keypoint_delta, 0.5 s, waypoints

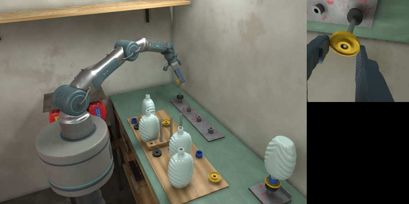R 163 671 1537, 39 92 7, -16 0 99, 57. Base. Camera 867, -2 49 87, 100 5 0

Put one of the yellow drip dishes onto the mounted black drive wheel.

R499586500501498510505498490 B500500500
